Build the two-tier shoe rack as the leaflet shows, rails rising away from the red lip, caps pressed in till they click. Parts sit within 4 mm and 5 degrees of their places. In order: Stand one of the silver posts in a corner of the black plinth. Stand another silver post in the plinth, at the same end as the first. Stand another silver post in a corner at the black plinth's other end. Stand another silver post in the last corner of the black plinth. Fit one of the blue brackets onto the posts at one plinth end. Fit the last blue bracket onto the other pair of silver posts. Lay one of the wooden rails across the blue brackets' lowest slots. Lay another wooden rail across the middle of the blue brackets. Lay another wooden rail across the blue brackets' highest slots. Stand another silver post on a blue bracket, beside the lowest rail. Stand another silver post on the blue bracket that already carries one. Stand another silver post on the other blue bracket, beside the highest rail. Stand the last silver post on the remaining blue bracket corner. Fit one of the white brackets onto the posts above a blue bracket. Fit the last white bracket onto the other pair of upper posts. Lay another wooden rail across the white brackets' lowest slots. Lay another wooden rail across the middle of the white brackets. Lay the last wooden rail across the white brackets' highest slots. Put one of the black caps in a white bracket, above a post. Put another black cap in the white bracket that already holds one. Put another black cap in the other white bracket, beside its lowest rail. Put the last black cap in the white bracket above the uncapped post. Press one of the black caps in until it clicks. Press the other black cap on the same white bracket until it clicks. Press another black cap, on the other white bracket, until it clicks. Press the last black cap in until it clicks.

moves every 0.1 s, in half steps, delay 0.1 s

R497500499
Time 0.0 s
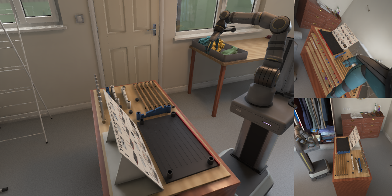C532 R603598548500600500420500440081t513490603i520589604m505590605e672555507

hold
Ri501500500
Rm501500500
Ri502500500m502500500
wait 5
R499494498
R499480498e499482498
R499462498e499464498
R496450497e500448500
R497450499e501446502
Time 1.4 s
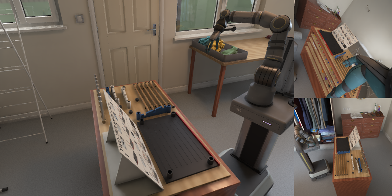C532 R603595548500600500420500440081t513490603i520589604m505590605e672553506

R497464499e501460502
hold
hold
hold
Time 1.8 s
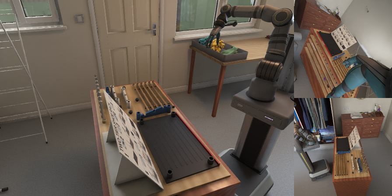C532 R603589548500600500420500440081t513490603i520589604m505590605e672546507

hold
B502497498
B506490492
B513479483
B520468474
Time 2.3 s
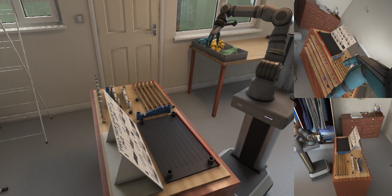C532 R602588549499600500419499441081t513490603i520589604m505590605e671546507

B526458467
B529450461
B532444457
R498500501 B534441454
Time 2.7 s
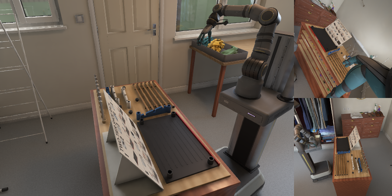C532 R590588561500600500415500448081t513490603i520589604m505590605e656546514

B536439453
B535440453
B533443455
B529449460
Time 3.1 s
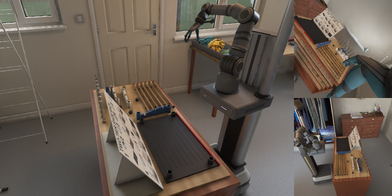C532 R575589583500600500409500459081t513490603i520589604m505590605e634546527

B526457466
B521466473
B515476480
B508487489
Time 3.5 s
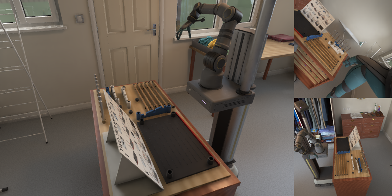C532 R565589600500600500405500469081t513490603i520589604m505590605e618546539

hold
hold
hold
hold
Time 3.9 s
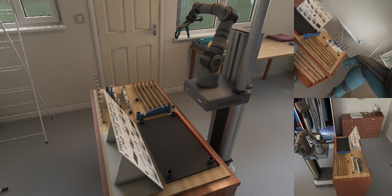C532 R564589603500600500404500471081t513490603i520589604m505590605e616546541

R494500496i500499500
R484504477t500506501i500491501m500494500
R471508450501502502500t500511501i500486501m500488500
R455516417499504503500t500512501i500487501m500488500
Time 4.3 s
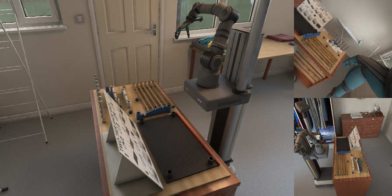C532 R564589603500600500404500470081t513491604i520586605m505588605e616545540

R442520392t500512500i500488500m500488500
R434524379497506504500t500511500i500489500m500488500
R427526375498506505500t500512500i500491500m500488500
R423526375498506505500t500505500i500495500m500495500
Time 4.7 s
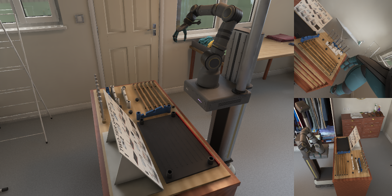C532 R556591588498600500404498473052t513506605i520569606m505572605e617543529

R418526375498506505500t500504500i500497500m500495500
R413526378500504504500t500503500
R410526381498506505500t500499500m500499500
R406528386498506505500t500507499i500496499m500496499
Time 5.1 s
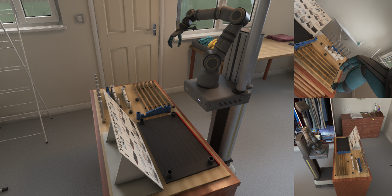C532 R544596569496600499403496476038t513513605i520563606m505564605e624546522

R403528390498506505500t500502500i500500499m500499500
R399528391498504505500t500505499i500498499m500497499
R397528395499504507500t500499500i500502500m500501500
R393530397499506507500
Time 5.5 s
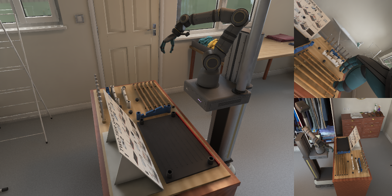C532 R529600552494600500402494479033t513516604i520562605m505562605e623545521

R390528400499506507500
R387530402498506505500
R384528406496504506500
R381530409496504506500
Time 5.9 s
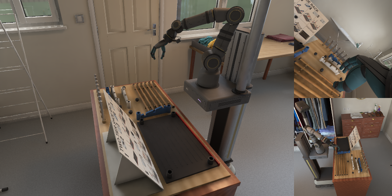C532 R512605536491600500402491482035t513516604i520563605m505563605e614542522

R379530413497504508500
R376530416499506507500
R373530418499506507500
R371530423499506507500
